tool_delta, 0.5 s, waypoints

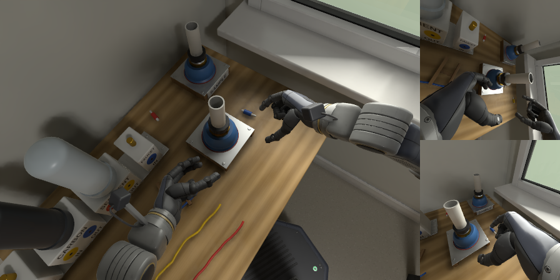R 96 502 260, -58 81 -5, -8 0 100, 49, tips 15 3 124, 14 91 126, 7 43 74, -10 40 66, -21 39 60. L -55 494 142, 82 20 54, 53 -64 -56, 72, tips 15 -3 124, 24 -90 125, 6 -90 125, -10 -40 66, -21 -39 60. Base. Camera 654, -8 91 40, 100 9 0

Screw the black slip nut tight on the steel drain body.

done
